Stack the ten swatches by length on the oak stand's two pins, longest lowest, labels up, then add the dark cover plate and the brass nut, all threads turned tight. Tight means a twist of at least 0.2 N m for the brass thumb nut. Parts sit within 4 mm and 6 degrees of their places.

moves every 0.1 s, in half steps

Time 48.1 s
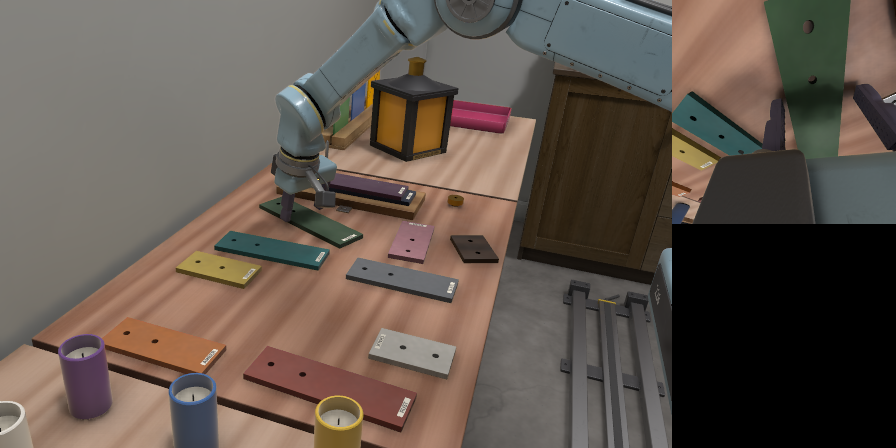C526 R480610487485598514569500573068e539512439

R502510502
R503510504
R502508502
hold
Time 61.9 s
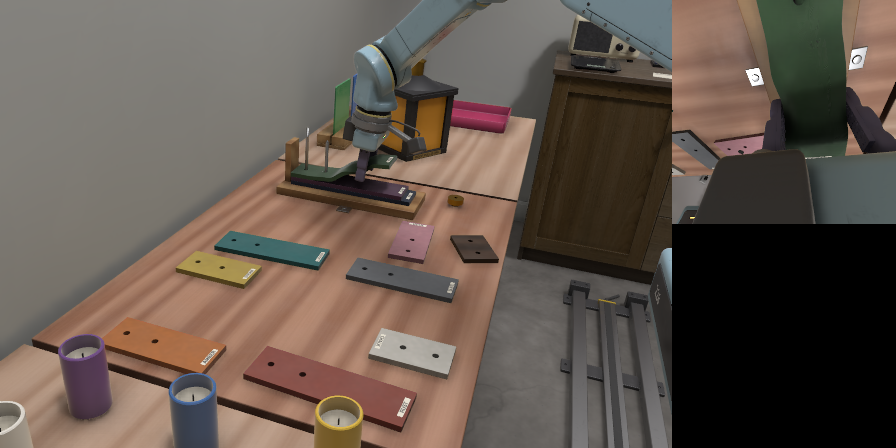C526 R511600510489599503531500595052e562502460

R499512496510504531500
R502510498509504525500
R500506498508502519500
R498504500504500511500
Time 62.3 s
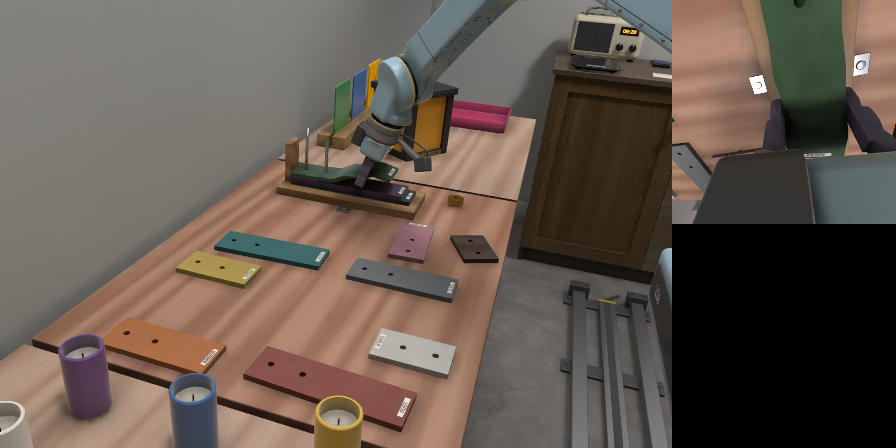C526 R511602509471595510533500594052e569498464

hold
R500502500
hold
hold
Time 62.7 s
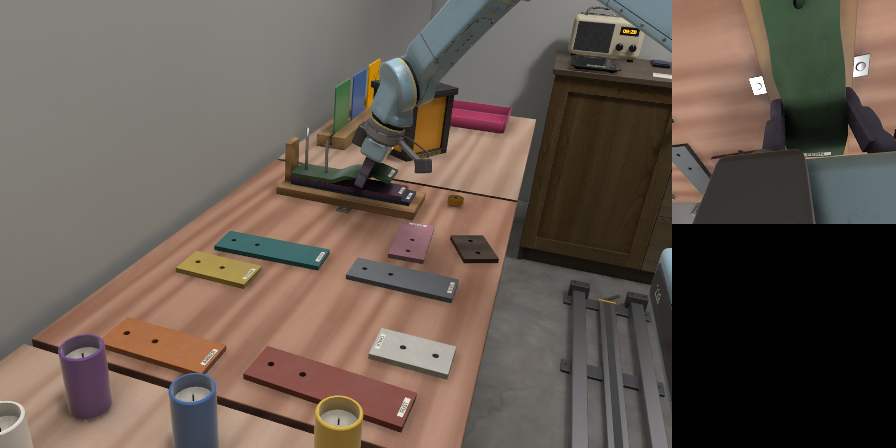C526 R511603510469595511533500595052e570498465

hold
hold
R500500498500500500509
hold
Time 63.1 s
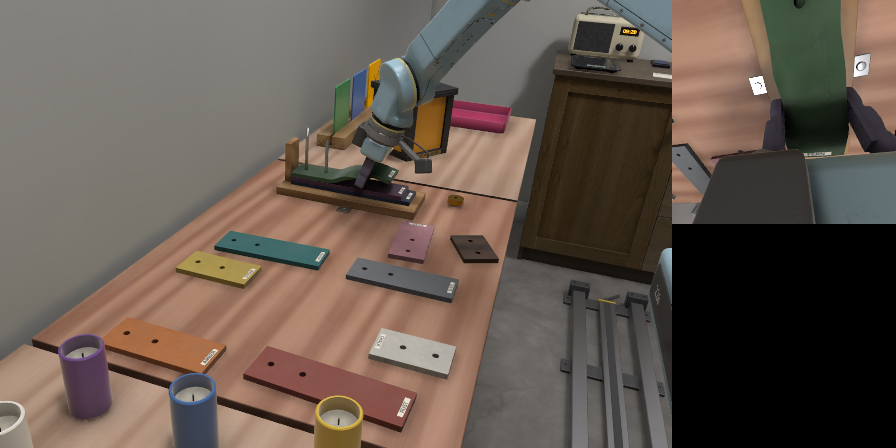C526 R511603509469595511533500595054e570498465

R500500498
hold
hold
hold
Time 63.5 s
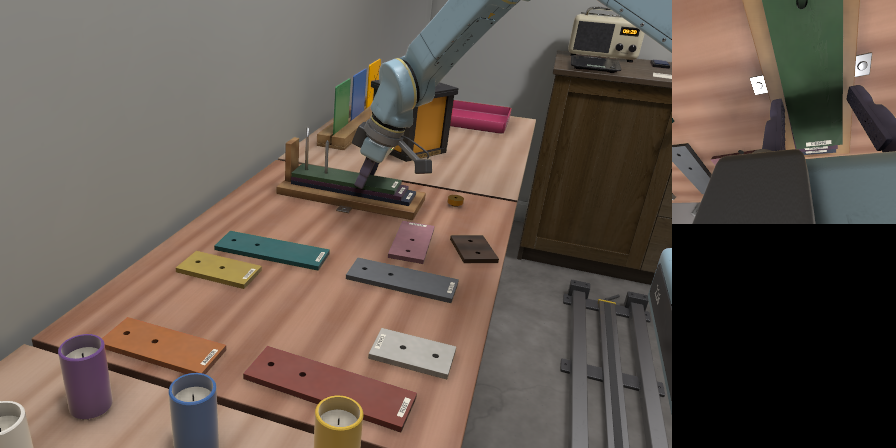C526 R511603509469595511533500595061e570498465

R499480494500500500506
R497460484
R491454453500500498500
R487466421
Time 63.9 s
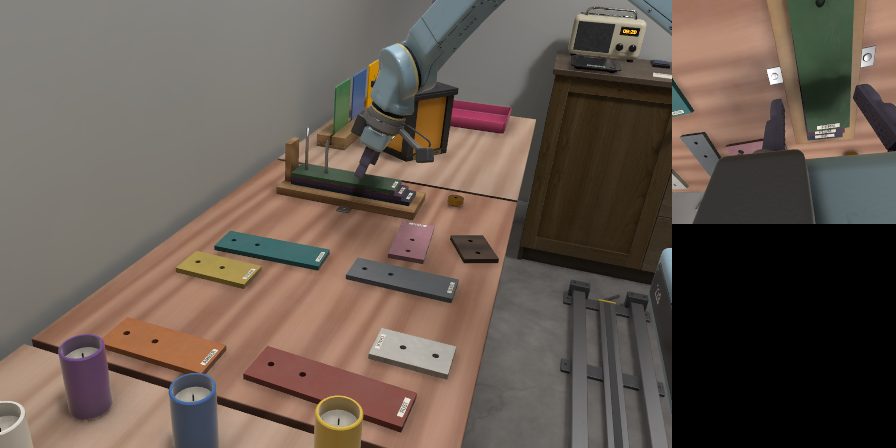C526 R510595502470595510533500594067e570492461

R483480399500502498500
R485496395500502498500
R484504393499502496500
R485506397
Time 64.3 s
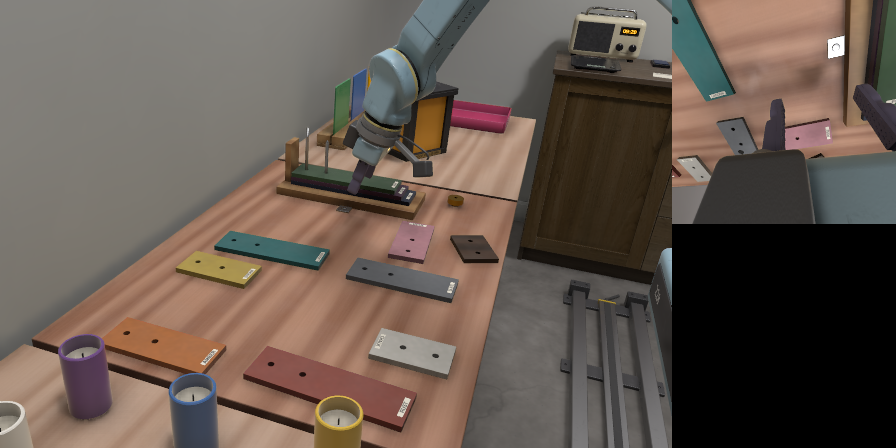C526 R506594479472595511534500594067e563482448

R484506393497500496500
R485506395497500496500
R482506393
R485506395500502498500
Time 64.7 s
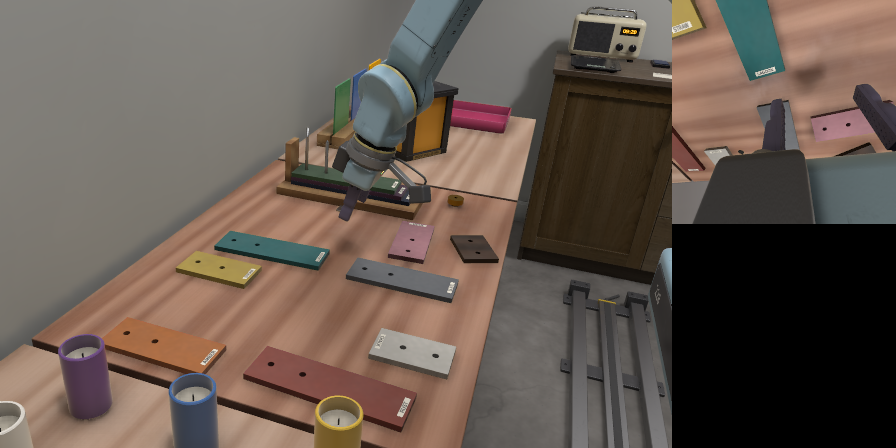C526 R503595459473596510535500594067e556478434

R485506395499502496500
R485506395
R485506395500500498500
R485506395497502496500
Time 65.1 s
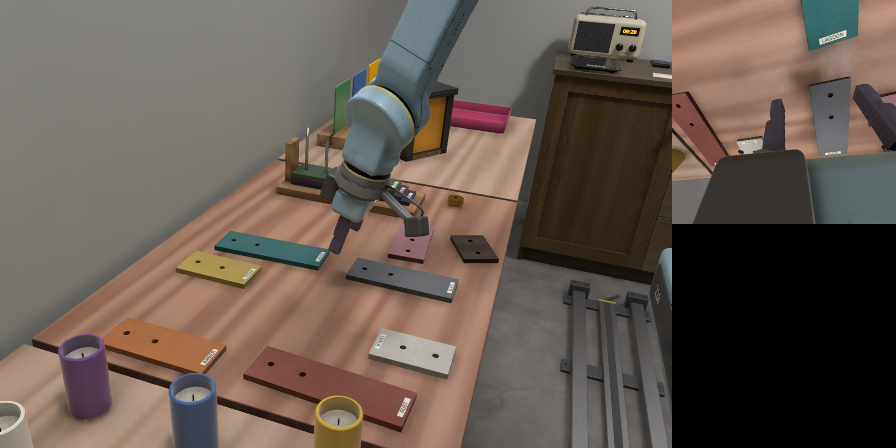C526 R500597433475596510536500593067e548476416

R485508395
R484510393
R484512393500500498500
R485512397499502496500
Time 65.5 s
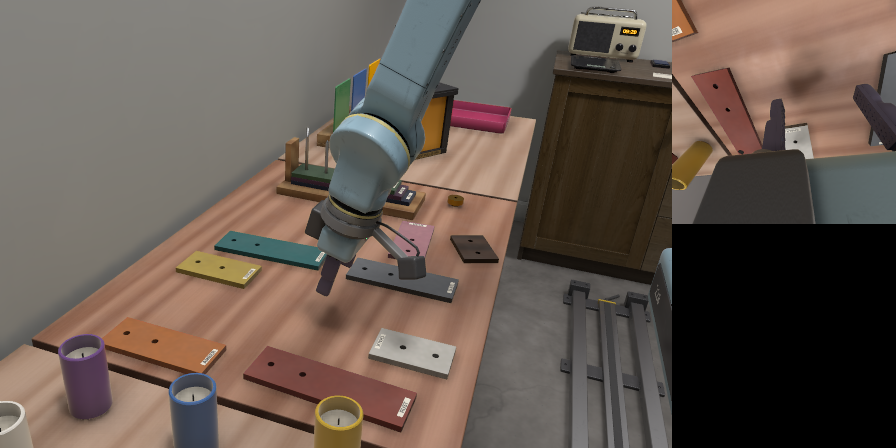C526 R496599410477597509537500593067e543477397

R485514395
R485516397500502498500
R485522399
R486526403499500496500
